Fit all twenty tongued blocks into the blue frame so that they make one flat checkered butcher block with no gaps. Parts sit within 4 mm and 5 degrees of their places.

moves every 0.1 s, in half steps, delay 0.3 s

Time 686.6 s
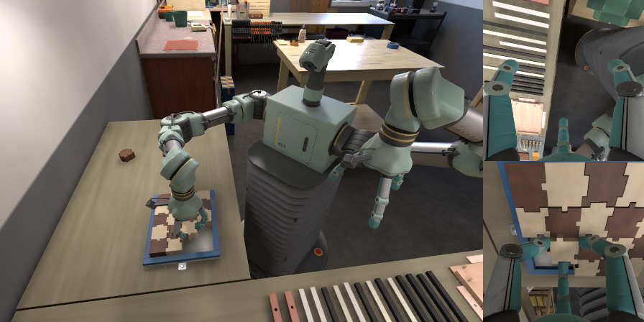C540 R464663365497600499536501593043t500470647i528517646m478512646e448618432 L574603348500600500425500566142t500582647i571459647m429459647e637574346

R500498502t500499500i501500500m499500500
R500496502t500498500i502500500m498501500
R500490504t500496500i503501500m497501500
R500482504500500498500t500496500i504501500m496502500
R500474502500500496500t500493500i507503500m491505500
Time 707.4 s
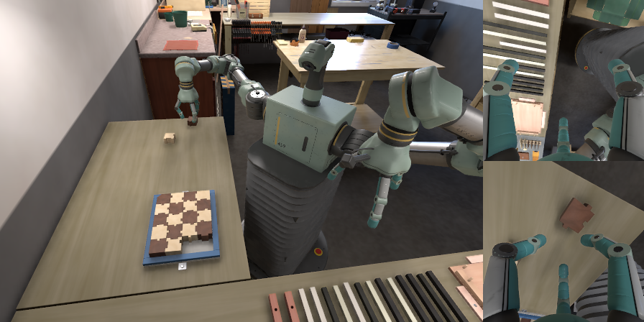C540 R441658524500600499600500499062t500461647i534520647m466520647e490612573 L574603348500600500425500566142t500582647i571459647m429459647e637574346

R502502504
hold
hold
R502498500
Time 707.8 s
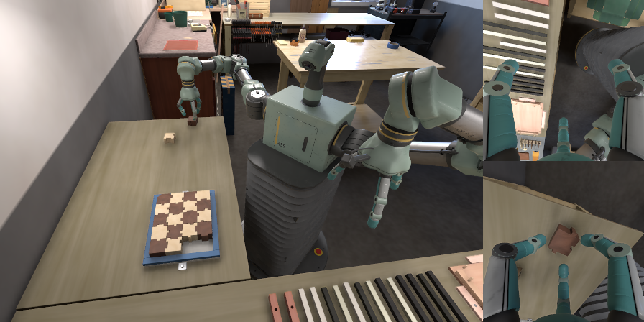C540 R441662534500600499600500492062t500461647i534520647m466520647e497613575 L574603348500600500425500566142t500582647i571459647m429459647e637574346

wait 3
R504498498
hold
R504498498
hold
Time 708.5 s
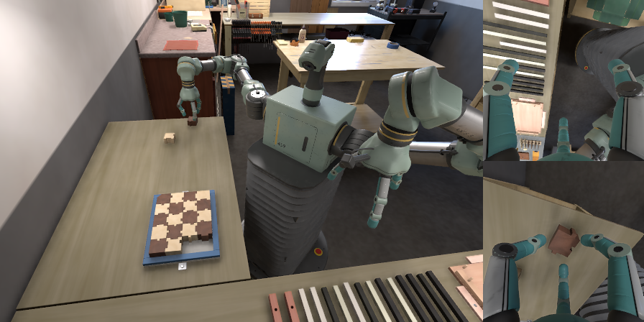C540 R441662534500600499600500492062t500461647i534520647m466520647e497613575 L574603348500600500425500566142t500582647i571459647m429459647e637574346

hold
R504500498
R504506498
R506518498
R504526500
R504524500
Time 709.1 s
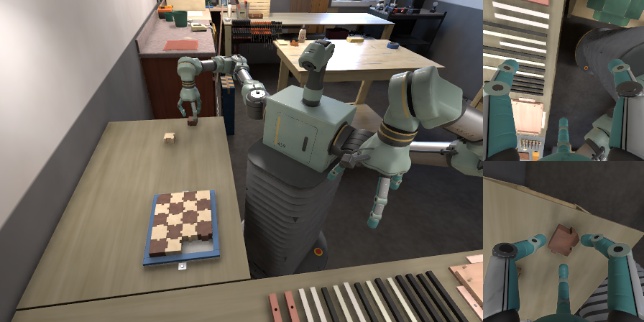C540 R441662534500600499600500492062t500461647i534520647m466520647e497613575 L574603348500600500425500566142t500582647i571459647m429459647e637574346

R502518500
hold
hold
hold
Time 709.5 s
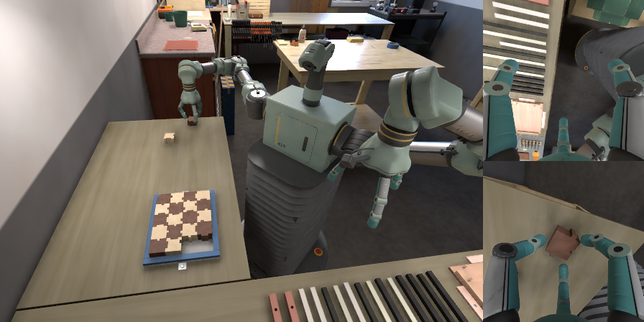C540 R441666534500600499600500492062t500461647i534520647m466520647e497615575 L574603348500600500425500566142t500582647i571459647m429459647e637574346

Rt500505500i496498500m504497500
Rt500513500i489494500m511494500
Rt500513500i489494500m511494500
Rt500510500i489493500m511493500
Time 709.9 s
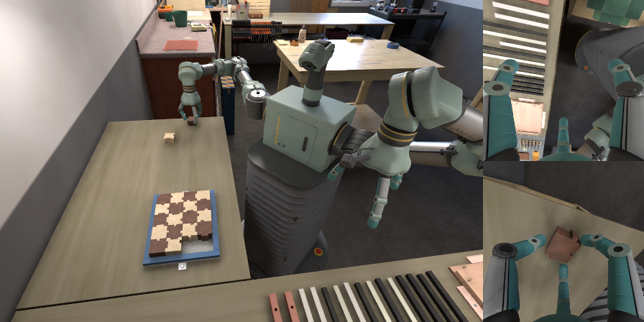C540 R441667534500600499600500492062t500461647i534520647m466520647e498616576 L574603348500600500425500566142t500582647i571459647m429459647e637574346

Rt500504498i495496497m506496497
Rt500508496i489493495m511493495
Rt500512494i484491492m516491492
hold
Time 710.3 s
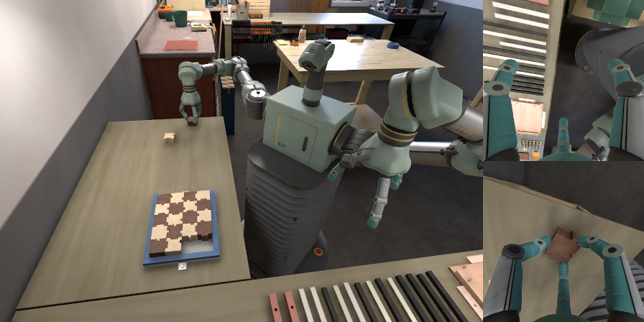C540 R441667534500600499600500492049t500469648i529517649m472517649e498616576 L574603348500600500425500566142t500582647i571459647m429459647e637574346

Ri485492494m515492494
hold
hold
R502492500
R502486500
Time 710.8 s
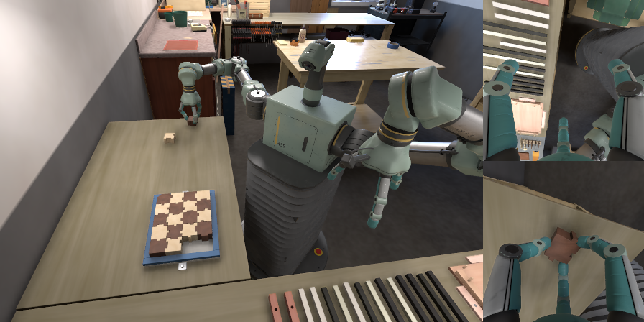C540 R441668534500600500600500492047t500469646i528516647m472516647e498616576 L574603348500600500425500566142t500582647i571459647m429459647e637574346

R502470500
R502454496502498500500
R503440480502492500500e480478493
R505436456500486500500e463478485
R506446416500476500500
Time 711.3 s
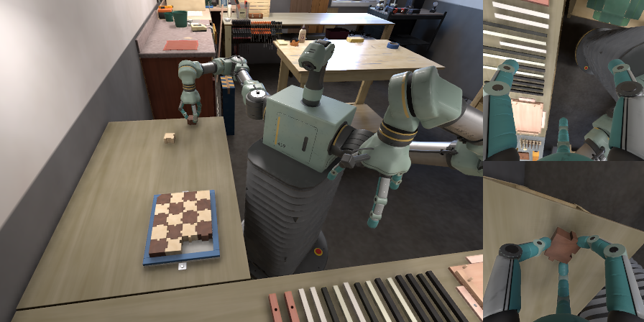C540 R441665534500600500600500492047t500469646i528516647m472516647e497615575 L574603348500600500425500566142t500582647i571459647m429459647e637574346

R508462382500466500500
R512480354500458500500
R515490341500454500500
R517496335498452500500e348528409
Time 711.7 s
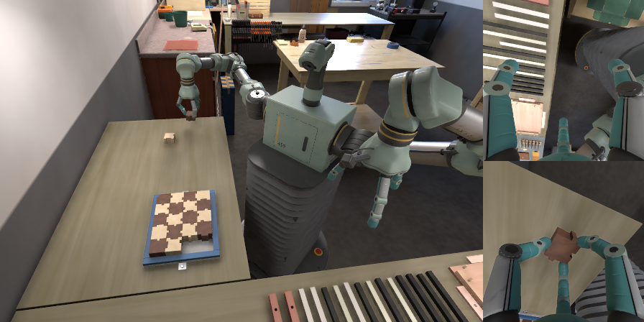C540 R442655525500600500600500502047t500469646i528516647m472516647e492611574 L574603348500600500425500566142t500582647i571459647m429459647e637574346

R517498333498452500500
R517498333498452500500
R519498333500452500500
R521498331500452500500
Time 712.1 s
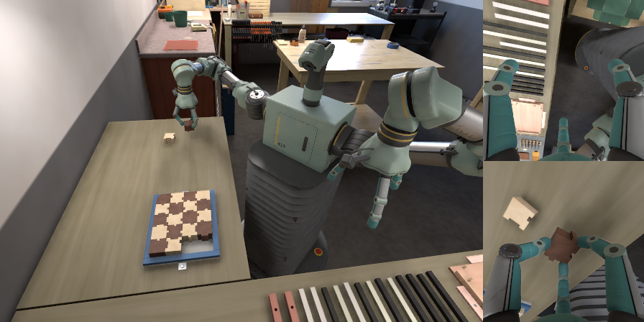C540 R444654497500600501596500528047t500469646i528516647m472516647e471612563 L574603348500600500425500566142t500582647i571459647m429459647e637574346

R523496331498452498500e383538308
R523496331498452498500t500511497i484493494m515493494e412508314 Le498502498
R523496333498452500500e436488317
R525496333500452502500e454480320 Le498500498
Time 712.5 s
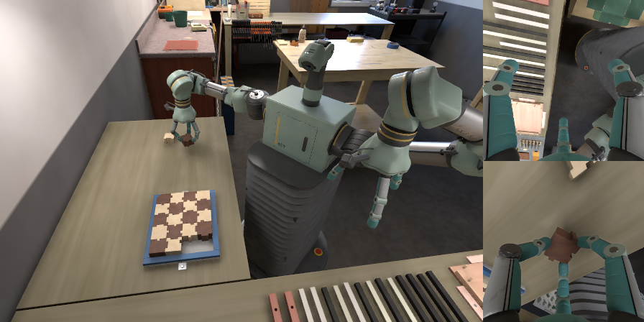C540 R447654469500600501584500554047t500469646i528516647m472516647e444621537 L574603348500600500425500566142t500582647i571459647m429459647e637574346

R525496333498452502500e472474324
R527498333498452500500
R527496333498452500500
R529496334498452500500
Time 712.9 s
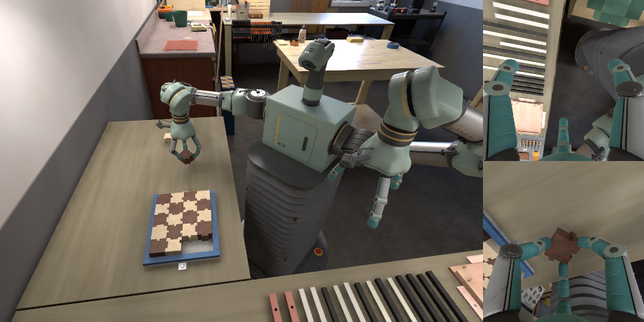C540 R450654443500600501568499573047t500470646i528517647m472516647e431621505 L574603348500600500425500566142t500582647i571459647m429459647e637574345

R529496334498452500500
R531498336498452500500
R531498336498450500500
R531498336498450500500
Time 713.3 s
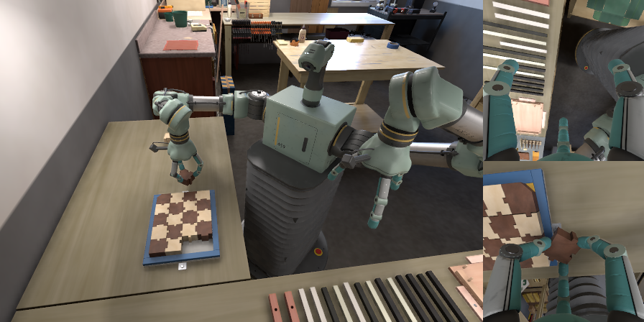C540 R455654411500600501541499591047t500470646i528517647m472516647e430616476 L574603348500600500425500566142t500582647i571459647m429459647e637574346

R531498336498452500500
R531500342498454500500
R530504354496458500500e589488374
R524510383496464500500e579502399
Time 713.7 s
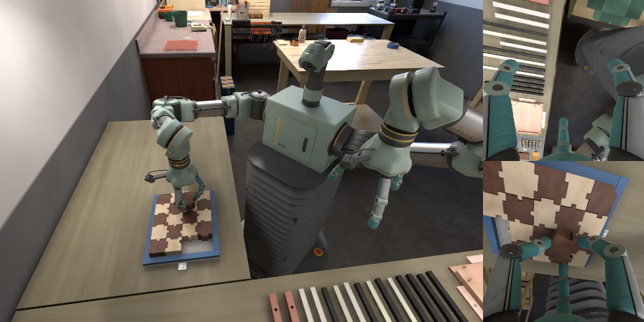C540 R460654382501600501513499599047t500470646i528517647m472516647e438612450 L574603348500600500425500566142t500582647i571459647m429459647e637574346

R518516417496474500500
R509516457
R503512482498494500500
hold
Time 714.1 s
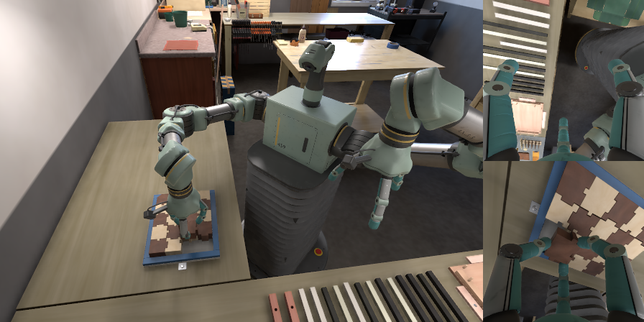C540 R465655358500600501490499599047t500470646i528517647m472516647e452608428 L574603347500600500425500566142t500582647i571459647m429459647e637574346

hold
hold
hold
hold
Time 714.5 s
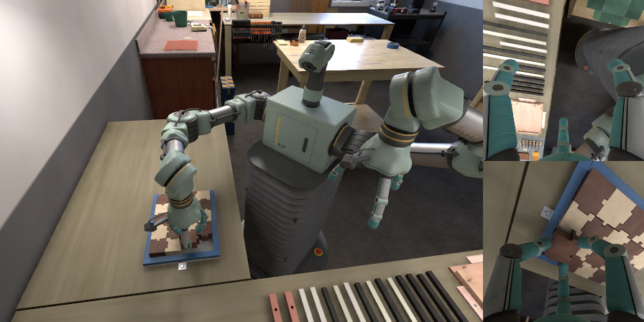C540 R466657354500600500485500599047t500470646i528517647m472516647e457610423 L574603348500600500425500566142t500582647i571459647m429459647e637574346

hold
R498496506m516493494
R497496508
hold
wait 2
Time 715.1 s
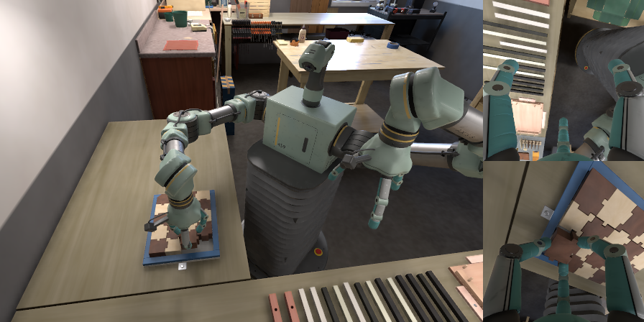C540 R466657354500600500485500599047t500470646i528517647m472516647e457610423 L574603348500600500425500566142t500582647i571459647m429459647e637574346

R500500502
R500502502
hold
R500500502
hold
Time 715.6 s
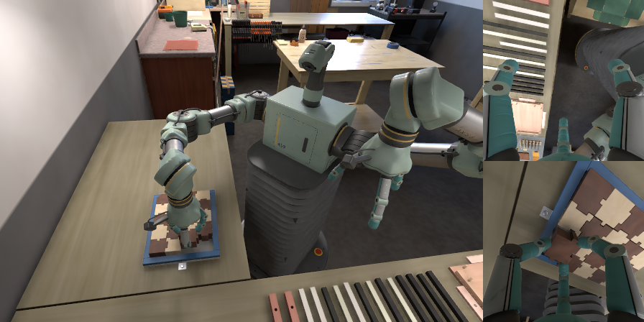C540 R466657354500600500485500599047t500470646i528517647m472516647e456610424 L574603348500600500425500566142t500582647i571459647m429459647e637574346

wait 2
R502498502
R502500502
R500504502
R500504502
R500506502
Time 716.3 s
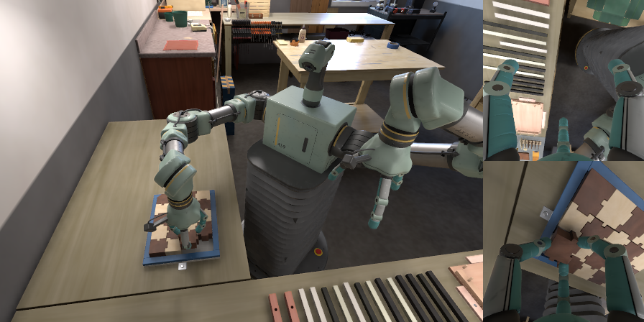C540 R466658354500600500485500599047t500470646i528517647m472516647e456610423 L574603348500600500425500566142t500582647i571459647m429459647e637574346

R500504504
hold
R500500504
hold
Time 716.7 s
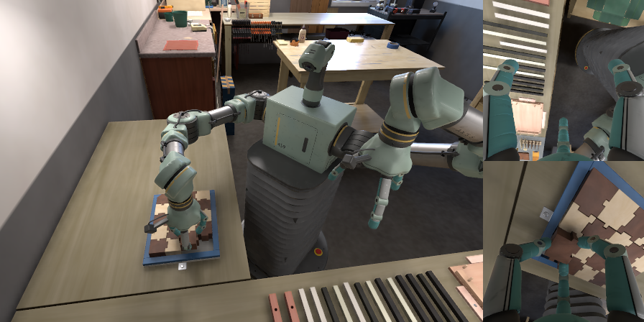C540 R466659354500600500485500599047t500470646i528517646m472516646e456611423 L574603348500600500425500566142t500582647i571459647m429459647e637574346

hold
R500504504
R500510504
R500518506502498500500
R500522506
R500522506
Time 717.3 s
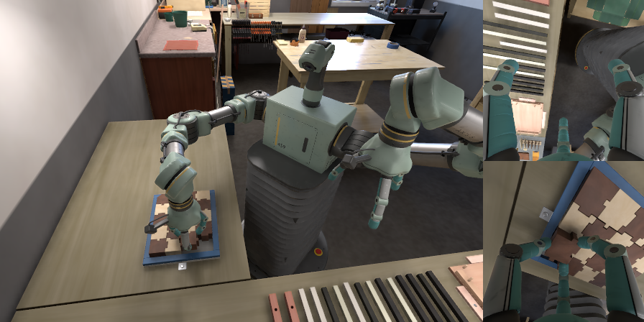C540 R466660354500600500485500599047t500470646i528517646m472516646e456611423 L574603348500600500425500566142t500582647i571459647m429459647e637574346

R500518504
R500512504t500510497i484493495m516494495
R500512504500500498500
hold
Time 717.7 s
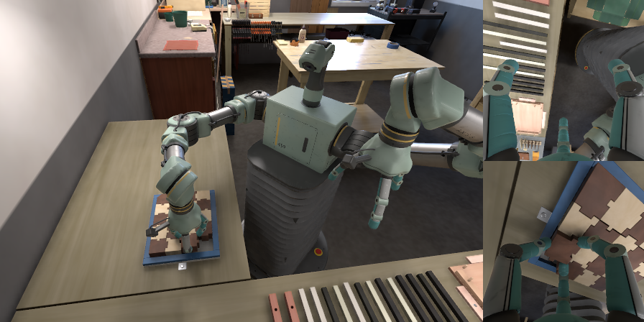C540 R466663354500600501484499599047t500470646i528517646m472516646e456613423 L574603348500600500425500566142t500582647i571459647m429459647e637574346

hold
R500506504t500505498i492497498m509497497
R500500502t500499500i500500501m501500500
R500498502t500499500i501501500m499501500
R500496504t500498500i503501500m498502500
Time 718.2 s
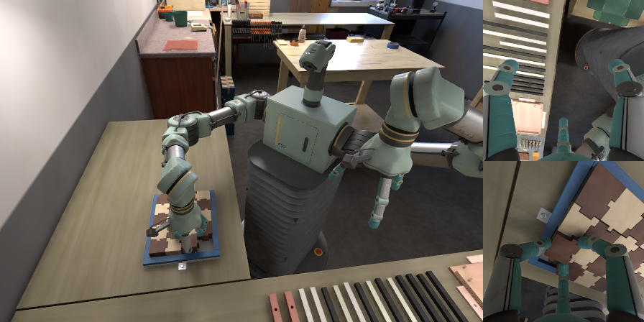C540 R466663354500600501484499599047t500470647i528517645m472516646e456613423 L574603348500600500425500566142t500582647i571459647m429459647e637574346

R500490504t500497500i504502501m498502500
R500484504498500500500t500493500i506503501m496503500
R502476502i506503501m496504500
R506474500t500497500i502501500m497502500
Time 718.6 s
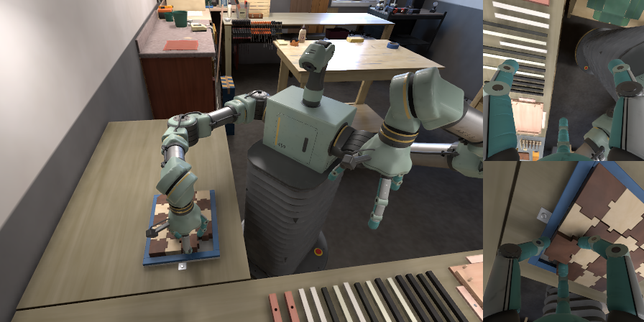C540 R466663354500600501484499599051t500468647i529518645m470517647e456613423 L574603348500600500425500566142t500582647i571459647m429459647e637574346

R518478495498500500500m499500500
R529486490i499499500
R531494488
R527498490
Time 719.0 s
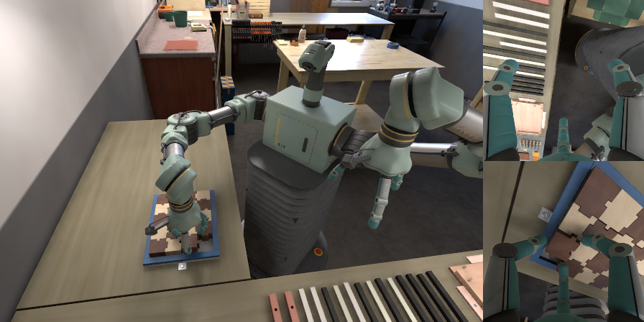C540 R466660354500600501484499599063t500461647i535520646m466520647e456611423 L574603348500600500425500566142t500582647i571459647m429459647e637574346

R516502495
R508506499
R502512502
R500518504
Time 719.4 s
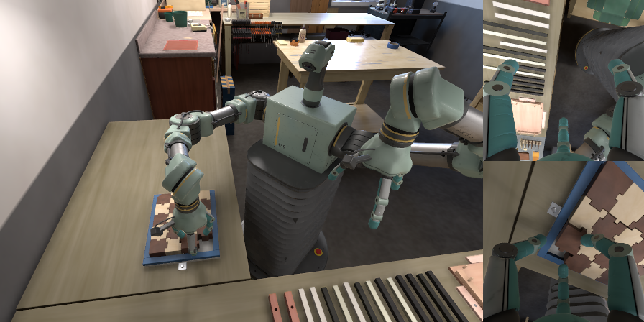C540 R471659352500600500484500599062t500461647i534520646m466519647e459611421 L574603348500600500425500566142t500582647i571459647m429459647e637574346

R500524506
R498528506
R498526506
R500522504i501501501
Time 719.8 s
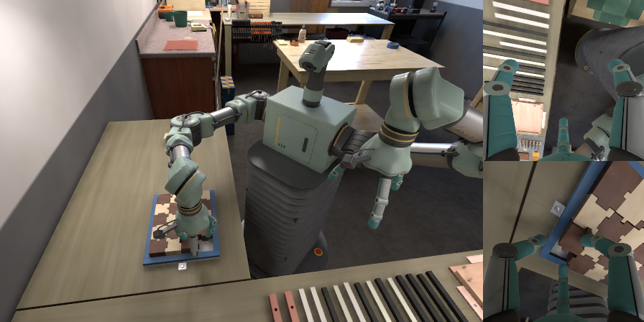C540 R472661351500600500484500599062t500461647i533519646m466519647e459612420 L574603348500600500425500566142t500582647i571459647m429459647e637574346

R500520504i502501502
Ri503502503
Ri503502504
Ri504503504
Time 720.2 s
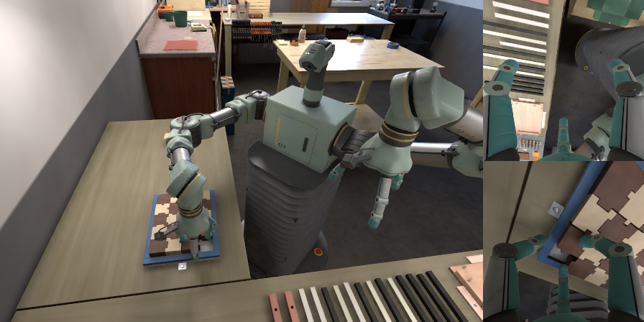C540 R471663352499600500484500599061t500461647i532518644m466519647e459613420 L574603348500600500425500566142t500582647i571459647m429459647e637574346

Ri505503505
hold
R500512504i506503505
R500498504
R498484506500502496500i507504504
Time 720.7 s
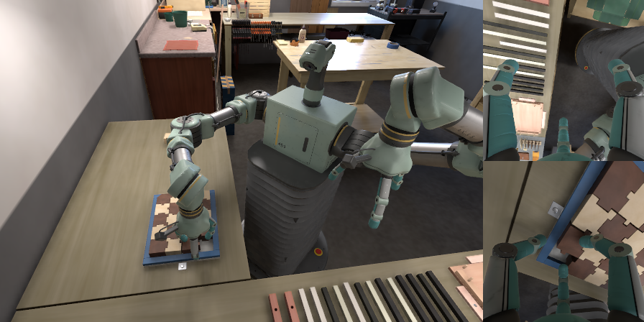C540 R471663351498600500484500599060t500461647i531518645m466519647e459613420 L574603348500600500425500566142t500582647i571459647m429459647e637574346

R495470510498506496500
R490464527498516496500e481492521
R485464551498530498500i499500499e463500538
R474474580500548498500i496498497
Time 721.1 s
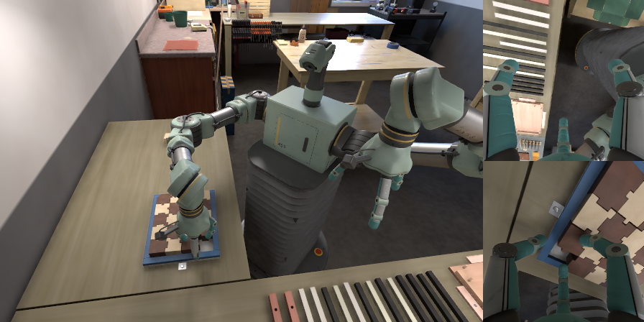C540 R471663351498600500484499599061t500461647i532518647m466519647e459612420 L574603348500600500425500566142t500582647i571459647m429459647e637574346

R463488608500566500500
R455494627500582500500
R450498639500590500500
R450498643500594500500
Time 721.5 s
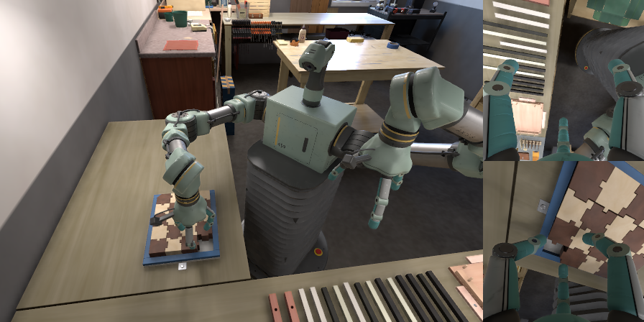C540 R469657358500600500500500600064t500461647i536521648m466519647e453612426 L574603348500600500425500566142t500582647i571459647m429459647e637574346

R450498645502594498500
R450498645502594498500
R450498645502594498500e457506635
R448498645502594500500
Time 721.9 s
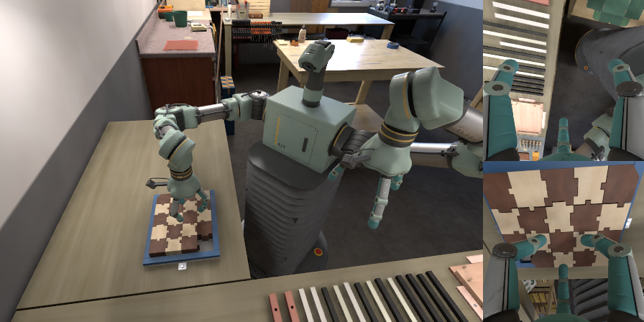C540 R461657380500600499548501588062t500461647i534520647m466519647e440616445 L574603348500600500425500566142t500582647i571459647m429459647e637574346

R448498647502594500500
R450498647502596500500e484510647
R450498645500596500500e496504646
R450498643500594500500e506504649
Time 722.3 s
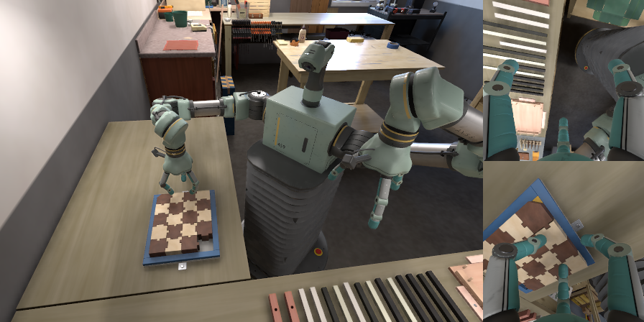C540 R452657404500600499587500550062t500461647i534520647m466519647e431619469 L574603348500600500425500566142t500582647i571459647m429459647e637574346

R450498643500594500500e516508645
R450498643502594498500
R450498643502594498500
R450498643502594500500
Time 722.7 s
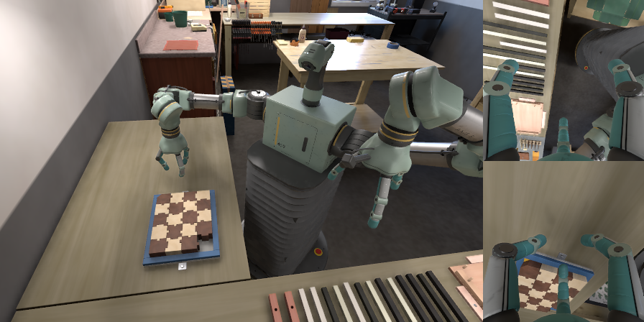C540 R443657429500600499600500496062t500461647i534520647m466519647e430620495 L574603348500600500425500566142t500582647i571459647m429459647e637574346

R452498643500594500500
R452498643500594500500
R452498643500594500500
R453500637502590500500
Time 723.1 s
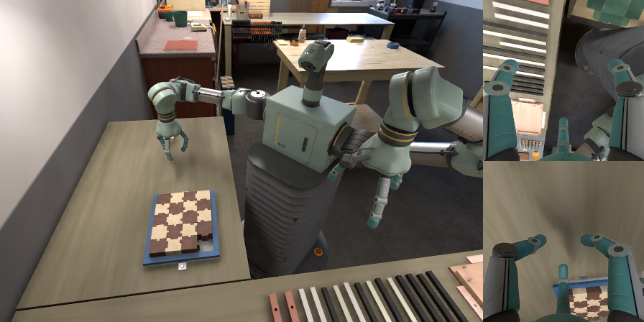C540 R434657453500600500582500443062t500461647i534520647m466519647e435621520 L574603348500600500425500566142t500582647i571459647m429459647e637574346

R455506627502584500500
R463514606502568500500
R475522578502550500500
R485522549502532502500
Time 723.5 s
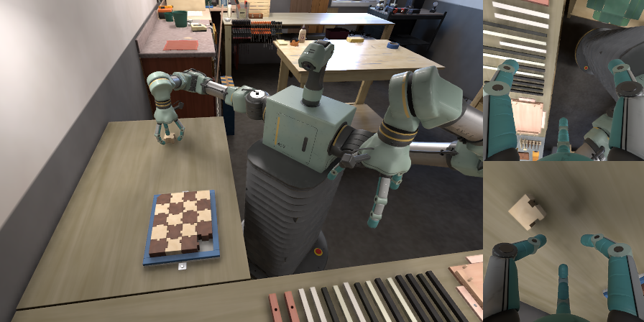C540 R427657475500600499546499411062t500461647i534520647m466519647e447620541 L574603348500600500425500566142t500582647i571459647m429459647e637574346

R494518526
R499510510500506502500
R502502502500502500500
R502498500
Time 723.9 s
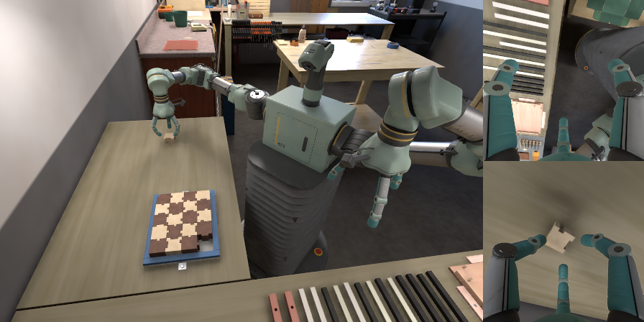C540 R420660492501600500509500400062t500461647i534520647m466519647e455618551 L574603348500600500425500566142t500582647i571459647m429459647e637574346

hold
hold
hold
hold
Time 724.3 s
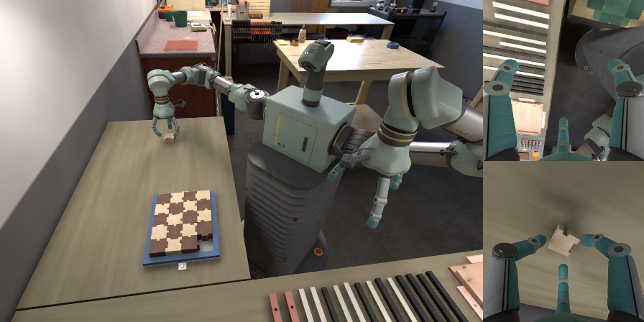C540 R419662494500600500503500400062t500461647i534520647m466519647e456618552 L574603348500600500425500566142t500582647i571459647m429459647e637574346

R504498498
hold
R504496498
R504496498
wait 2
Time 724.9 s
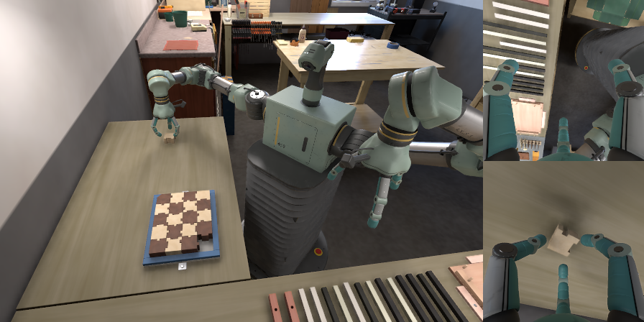C540 R420662494500600500503500400062t500461647i534520647m466519647e456618552 L574603348500600500425500566142t500582647i571459647m429459647e637574346

hold
R502502500
R502508502500498500500
R504518502
R504526502
R504524500
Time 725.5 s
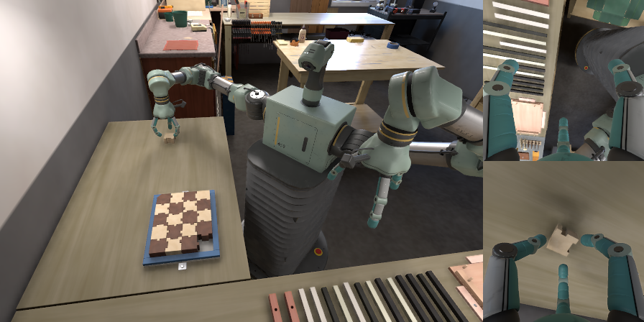C540 R420662493500600500503500400062t500461647i534520647m466519647e456618552 L574603348500600500425500566142t500582647i571459647m429459647e637574346

R502518500
hold
hold
hold
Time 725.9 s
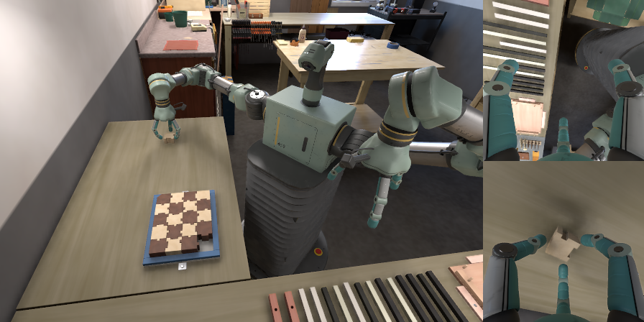C540 R420666494500600500504500400062t500461647i534520647m466519647e457618552 L574603348500600500425500566142t500582647i571459647m429459647e637574346

Rt500505500i496498500m504498500
Rt500512500i490494500m511494500
Rt500512500i490494500
Rt500513500i489494500m511494500
